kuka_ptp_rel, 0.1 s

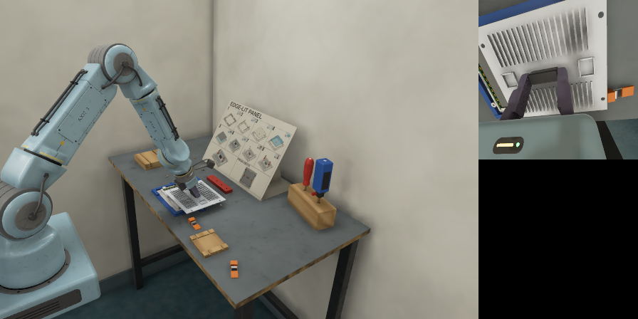R joints -23 43 -12 117 -21 -4 -140, 579 111 853, 42 1 -91, 0 -100 -1, 39. Torso joints 529. Base. Camera 71 -796 1481, 55 72 -43, 81 -59 4

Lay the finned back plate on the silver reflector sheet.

PTP_REL {A1 -1.81, A2 0.29, A3 -0.38, A4 -0.76, A5 0.42, A6 0.88, A7 0.72}
GRIP(0.0)
